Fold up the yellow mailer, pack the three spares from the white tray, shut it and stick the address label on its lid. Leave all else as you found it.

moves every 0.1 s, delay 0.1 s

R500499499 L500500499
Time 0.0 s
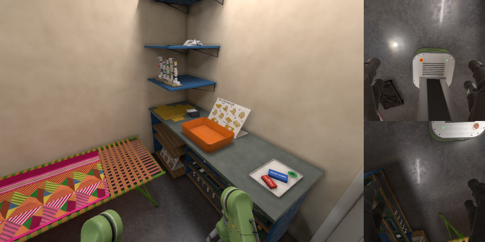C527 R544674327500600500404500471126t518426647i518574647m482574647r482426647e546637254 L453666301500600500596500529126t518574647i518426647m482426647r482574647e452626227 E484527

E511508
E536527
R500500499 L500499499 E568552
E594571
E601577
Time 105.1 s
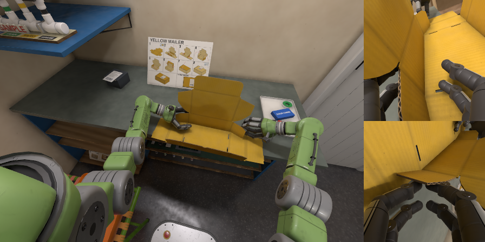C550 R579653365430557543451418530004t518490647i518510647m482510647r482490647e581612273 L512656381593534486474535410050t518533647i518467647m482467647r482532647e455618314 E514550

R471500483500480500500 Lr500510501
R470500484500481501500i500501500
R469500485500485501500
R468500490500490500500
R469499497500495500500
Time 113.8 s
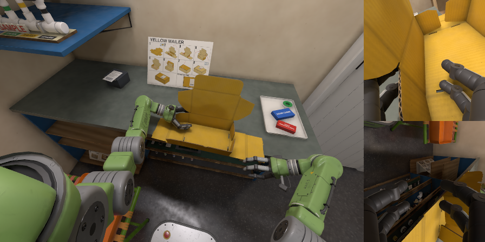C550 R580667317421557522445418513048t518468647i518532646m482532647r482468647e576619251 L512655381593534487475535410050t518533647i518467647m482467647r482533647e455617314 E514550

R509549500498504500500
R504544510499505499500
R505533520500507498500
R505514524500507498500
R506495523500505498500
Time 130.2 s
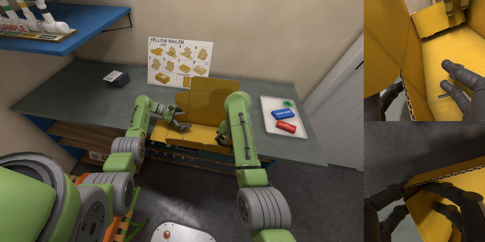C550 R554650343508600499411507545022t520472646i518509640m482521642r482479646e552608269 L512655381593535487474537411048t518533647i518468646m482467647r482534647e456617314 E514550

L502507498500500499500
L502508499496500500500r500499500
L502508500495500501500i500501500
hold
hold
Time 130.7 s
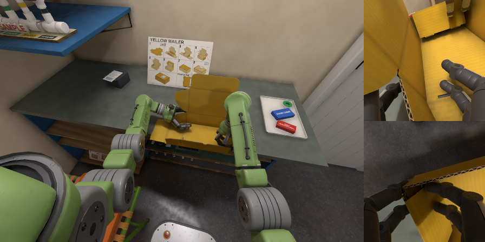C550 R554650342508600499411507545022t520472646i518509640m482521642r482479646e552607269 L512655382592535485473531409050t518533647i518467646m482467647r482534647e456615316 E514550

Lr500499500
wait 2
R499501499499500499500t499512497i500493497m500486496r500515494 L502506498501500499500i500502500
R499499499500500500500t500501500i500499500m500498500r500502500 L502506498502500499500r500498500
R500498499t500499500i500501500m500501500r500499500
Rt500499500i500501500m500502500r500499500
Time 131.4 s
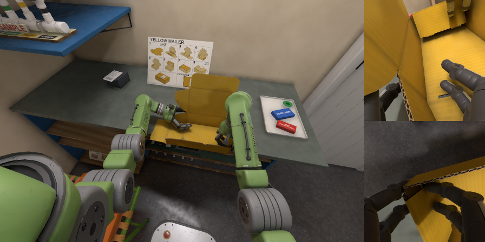C550 R554650342507600500411507545025t520470646i518511640m482522643r482477646e552607268 L512655381593535485473532409050t518533647i518466647m482467647r482534647e456616316 E514550

Rt500499499i500502500m500502500r500499499
R500500500500499501500t500498499i500502500m500502500r500498499 Li500503500
R502499501501492507500t500498499i500503500m500503500r500498499 Lr500497500
R504498501503484513500t500498500i500503501r500498500 Lr500496500
R505497501504483518500m500501500
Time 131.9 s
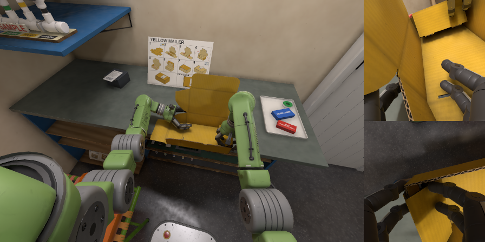C550 R554649342498600502406497534032t520467645i518515640m482525643r482474646e554608267 L512655381593534485473532409050t518533647i518466647m482467647r482534647e456616316 E514550

R505496501505485521500t500500501m500499500
R505496501505490523500t500502500r500501500
R505495500505495525500t500503500i500497499
R505494500506499526500r500504499
R504495498506500525500i500496498
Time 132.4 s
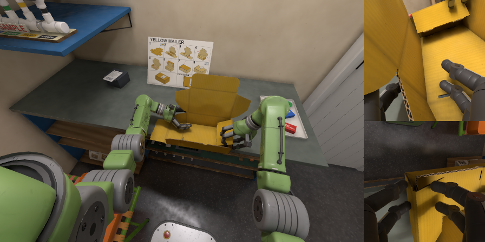C550 R555646343455589508413455517031t520469646i518516641m482524643r482471646e563608265 L512655381593535485473533409050t518533647i518467647m482467647r482533647e456616316 E514550

R501497489504500518500t500501500r500506499 Li500503500
R497499480502501511500r500507499 Le500508496
R496500480499505507500i500497499e497508481 Le501504498
R497501486495509505500i500500501r500506499
R499501495492515506500i500501501 L501506497501500499500i500503499
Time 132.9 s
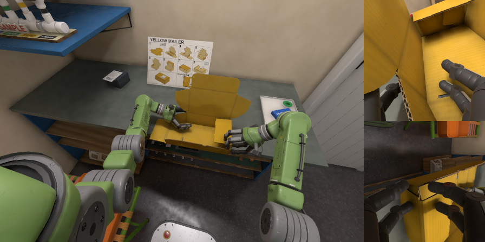C550 R554645336438578514426437522027t520470646i518513640m482525643r482475646e564611257 L512655381593535485473533409050t518533647i518467647m482467647r482532646e456616316 E514550

R501501502491520507500 Li500504499r500498501
R502501505490523508500r500503499e500506494 Le500502498
R502501506490524508500e500510495 Lr500499501e500501499
R502501507490523508500r500501500
R502500507490523509500r500501500
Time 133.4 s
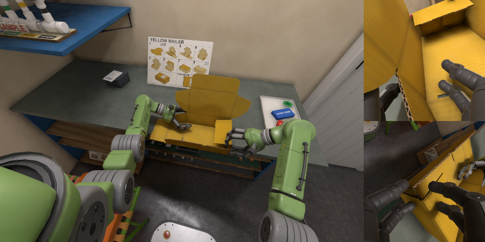C550 R555645338436572526452436560028t520470646i518514640m482526643r482476645e564613253 L512655381593534485473533410050t518533647i518466647m482467647r482531647e456616316 E514550

R502500507490523509500m500497500r500501500 Lr500501500
R501501507491522507500m500496499r500501500
R501502509494514504500 Li500505499
R501502510m500494499 Lr500502501
R500503508499501501500m500494499
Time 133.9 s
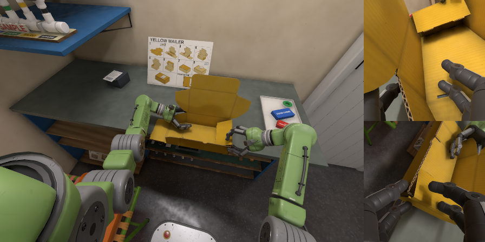C550 R556644343439570536478441578029t520469646i518514641m482527643r482471646e563613252 L512655382593534485473534410050t518533647i518467647m482467647r482531646e456616316 E514550

R499503504499500500500t500502499m500493498r500507499 Lr500503501
R496505502497499494500r500508499 Lr500503501
R494506503494497488500m500493499r500509499 Lr500504501
R494507503492495485500m500492499r500509499
R494507502492495485500t499502500r500509499 Lr500505501
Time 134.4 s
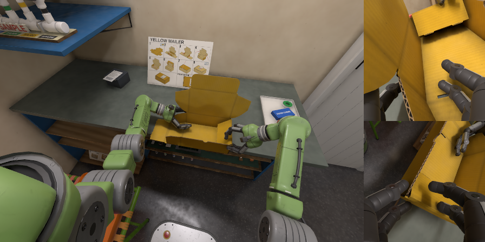C550 R555645344449581528467451580028t520470645i518514641m482527643r482473646e562611256 L512655382593534486474534410050t518533647i518467647m482467647r482531647e456616316 E514550

R494507502492495484500m500492499r500509499
R493507501492495484500t499501501m500492499 Lr500505501
R493507501492496484500
R494507501492497484500 Lr500506501
R494508502492498484500
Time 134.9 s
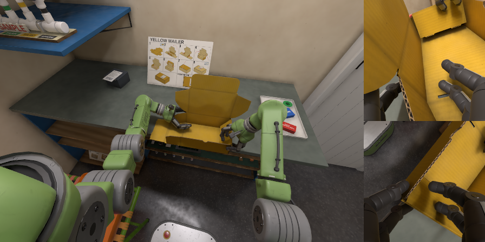C550 R553647344474596513449475583027t519471646i518514641m482522643r482476646e558607262 L512655381593534486473534410050t518533647i518467646m482467647r482531647e456616316 E514550

R494508502492498484500t501500500m500496499
R495508501492498484500m500497499r500505499
R495508501492499485500m500498500 Lr500507501
R496506501495499491500m500499500
R498503500m500501500r500504499
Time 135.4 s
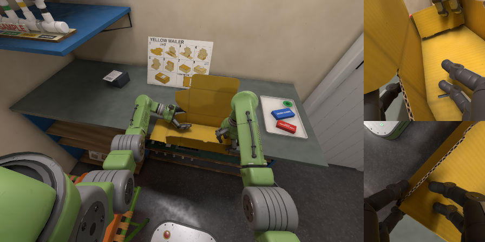C550 R553650344500600500444500583028t520470646i518514641m482520642r482475646e553604269 L512655381593534486474534410049t518533647i518467646m482467647r482532647e456616315 E514550

Rt500501499 Lr500507501
Rm500502500
Lr500508501
Rm500502501
hold
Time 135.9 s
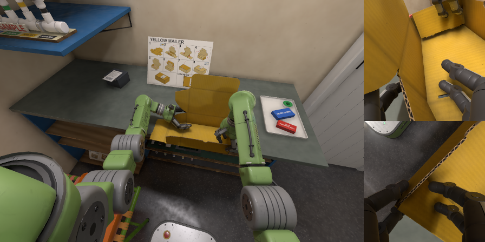C550 R553650344500600500444500583028t520470645i518514641m482523642r482475645e553604269 L512655381593534486474534410049t518533647i518467646m482467647r482532647e456616315 E514550

Li500503500
Rt499500500m500501500r500504500
Lr500509501
R499504500r500503500
R499506500
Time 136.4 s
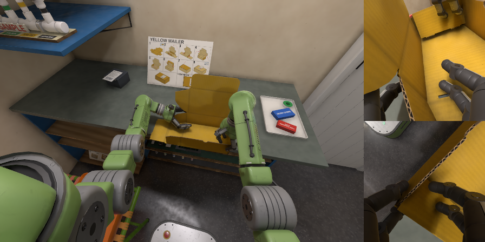C550 R553651344500600500444500583028t519470645i518514641m482525643r482475646e553604269 L512655381593534486474534410049t518533647i518467647m482467647r482532647e456616315 E514550

R499507499
R499508499m500499500 Li500503499
R499508499m500498500
R499508500 Lr500510501
R500507500t501501501
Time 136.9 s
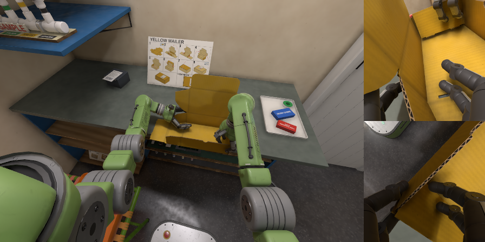C550 R553654344500600500444500583028t519470645i518514641m482526643r482474646e553606268 L512655381593534486474534410049t518533647i518468646m482467647r482532647e456616315 E514550

R500506500m500498500
R499505499 Li500502500
Rt500501500m500497500
hold
Rt500501499
Lr500511501
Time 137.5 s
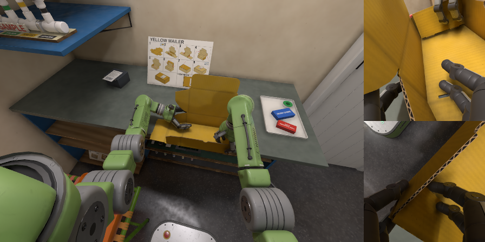C550 R553655344500600500444500583028t520470646i518514641m482525643r482474646e553607268 L512655381593534486474534410049t518533647i518467647m482467647r482532647e456616315 E514550

Rt500504498i500497502m500494502r500506501
Rt499505498i500507504r500506502
Ri500508503
Rt500503499i500510504
Rm499496499
Ri500504502m499496499 Li500501500
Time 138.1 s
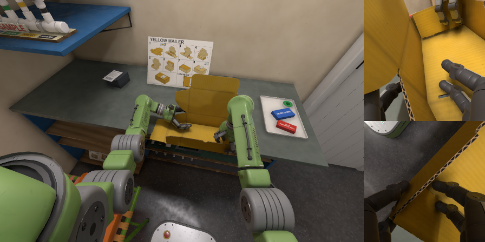C550 R553655344500600500444500583035t520471645i518522645m482524646r482475648e553607268 L512655381593534486474534410049t518533647i518467647m482467647r482532647e456616315 E514550

Rm499496499
Lr500512501
Li500501499
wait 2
R499503499500497500500
R499504499500494500500 Li500501500
R499505499499493500500
R499506499499493500500
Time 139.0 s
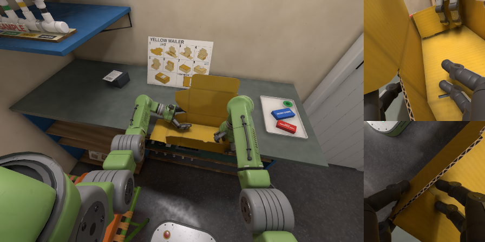C550 R553656344500600501440500580036t520472644i518524647m482523645r482475648e553607268 L512655381593534486474534410050t518533647i518467646m482467647r482532647e456616315 E514550

R499507499500493501500 Lr500513501
R499507499500494501500
R500507499
R500507500 Li500501501
hold
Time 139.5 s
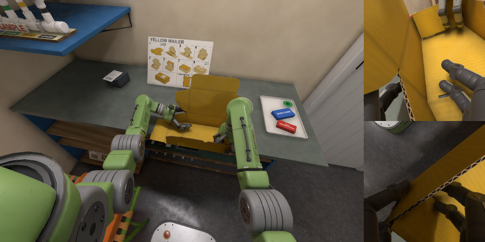C550 R552658343500600500434500575036t520473644i518524647m482522645r482475649e553609268 L512655381593534486474534410050t518533647i518467646m482467647r482532647e456616315 E514550

hold
hold
Rm500493501r500511499
Rm500491499 Lr500514501
Li500501499
hold
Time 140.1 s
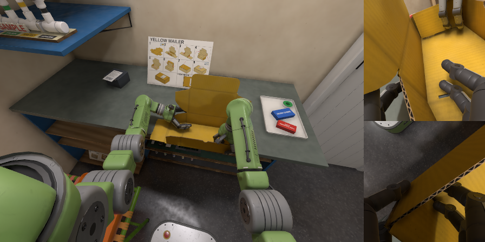C550 R553658344500600500434500575036t520473644i518524647m482520646r482475649e553609268 L512655382593534486474534410050t518533647i518467647m482467647r482532647e456616315 E514550

Rm500494498
Rr501510498
Rm499494499r501509498
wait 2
Rt500481501
Rt500476501
Rt500476500 Lr500514501
R499502499t500493499 Li500501500
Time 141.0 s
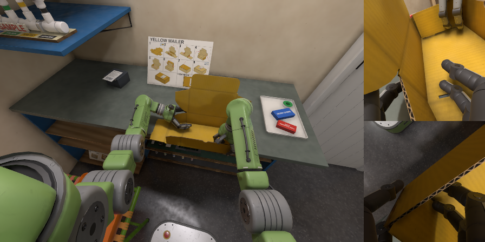C550 R553658344500600500434500575055t520453646i518524647m482519646r482475649e553609268 L512655381593534486474534410050t518533647i518467646m482467647r482533647e456616315 E514550

Rt500504500
Rt500508500 Lr500514501
hold
hold
hold
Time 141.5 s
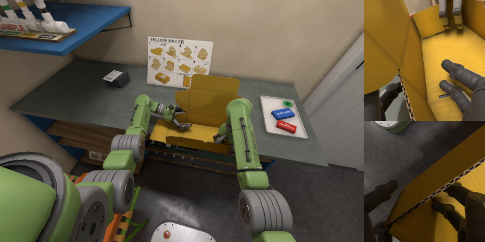C550 R552658344500600500434500575053t520455645i518524647m482519646r482475649e553609267 L512655381593534486474534410049t518533647i518467646m482467647r482533647e456616315 E514550

R500500500500495500500
R500498500500491500500
R500498501500489500500
R500498502500489500500
R501498502500490500500t500501500
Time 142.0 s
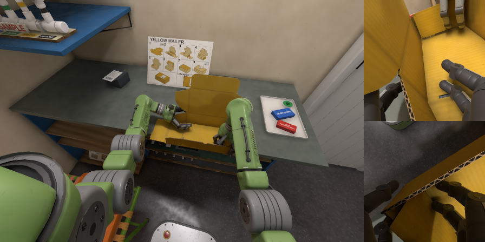C550 R553658344500600500424500565053t520456645i518524647m482518646r482475649e553609268 L512655381593534486474534410049t518533647i518467646m482467647r482533647e456616315 E514550

R501498501500490500500 Li500500501
R500498501m500495500
hold
R500499500500499500500m500495500r500510498 Li500501500r500515501
R500499500m500495500 Li500500499
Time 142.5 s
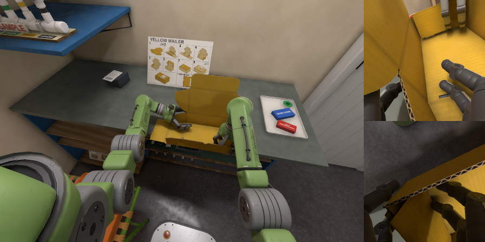C550 R553658344500600500418500558052t520456645i518524647m482517647r482475650e553609268 L512655381593534486474534410050t518533647i518467647m482467647r482533647e456616315 E514550

R500499500500500500500
R499498499500504500500 L501506496501500500500
R499497498500508500500 L501506495502500500500
R499496498500510500500 L501506495502500500500
R499496498500511500500 Lr500514501
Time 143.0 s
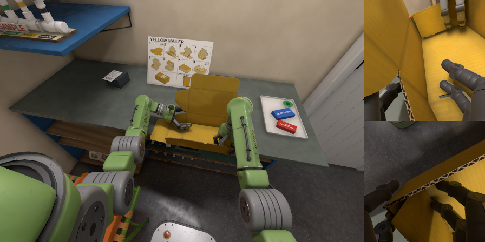C550 R553657344500600500424500565052t520456645i518524647m482517648r482476650e553608268 L512654381593534487474536410051t518533647i518466646m482467647r482534647e456617314 E514550

R499496498500511500500 Li500501500
R500496499500510500500
R500497499500506500500
Li500501500r500513501
hold
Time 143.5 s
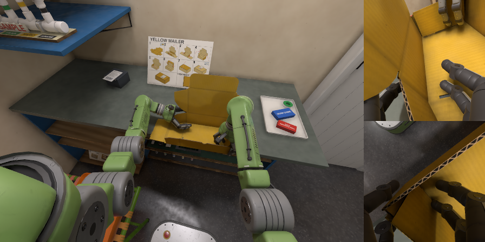C550 R552656343500600500433500575052t520456645i518524647m482518648r482477650e553607267 L512654381593534487474536410050t518533647i518467646m482467647r482534647e456617314 E514550

Li500501500
hold
hold
R501498500
hold
R501498499 Li500502500r500512501
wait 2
Rt498509502m500508500r500499500
Rt498513502r500499500
Rm500507499r500501500 Lr500512502
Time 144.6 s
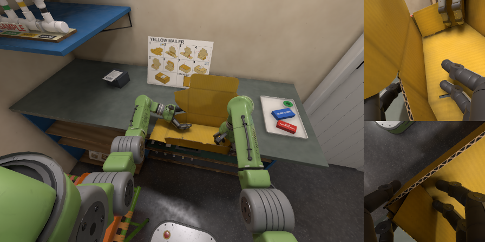C550 R553655343500600500433500575046t519463647i518524647m482526649r482476650e553607267 L512654381593534487474536411050t518533647i518467647m482467647r482534647e456617314 E514550

Rt499514499m500507499r500501500
Rt499517498m500504499 Lr500511502
Rt499518496m500499500 Li500502500r500511501
Rt500514496m500494501
hold
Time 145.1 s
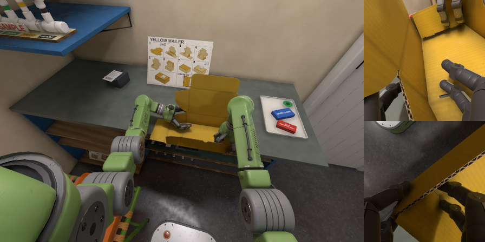C550 R553655343500600500434500575034t518475646i518524647m482530649r482476650e553607267 L512654381593534487474536411050t518533647i518466647m482467647r482533647e456617314 E514550

hold
hold
hold
R499500500 L501507495502500499500
R500500499 L501506495504500499500i500503500
L501506495504500499500
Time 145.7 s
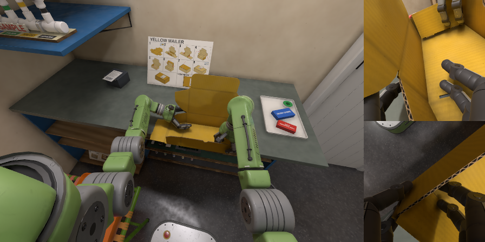C550 R553655343500600500433500575032t518476646i518524647m482528649r482476650e553607267 L512654381593534488474538411051t518533647i518466647m482467647r482533647e455618313 E514550

L501506495504500499500i500503499r500511500
R499500500t500484502m500495499 L501506495503500499500i500503499
Rt500479502m500493498
Rt500477501m500491497 Li500503499
R500500499t500496500m500491497
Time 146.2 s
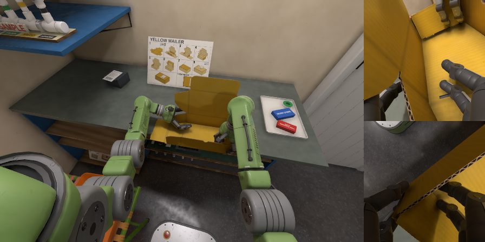C550 R553655343500600500434500575047t518461647i518524647m482525649r482475650e553607267 L512654381593534489475542413050t518533647i518467647m482467647r482534647e456619311 E514550

Rt500508499 Lr500510501
Rt500512500m500496500
R500501499
hold
hold
